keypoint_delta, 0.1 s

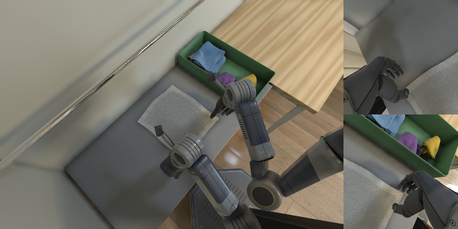R 166 722 319, -39 88 -26, 56 45 70, 41, tips 15 19 124, 21 74 125, 4 75 125, -12 75 122, -27 77 109. L -6 720 132, 23 89 41, 65 -45 62, 40, tips 15 -19 124, 21 -75 125, 4 -74 125, -13 -75 122, -28 -77 109. Camera 775, -2 92 40, 100 3 0

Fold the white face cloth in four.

R497496502501500495502502505t500500500i500499500m500500500r500500500l500500500 L498496503499503494501498502t500500500i500501500m500500500r500501500l500500500
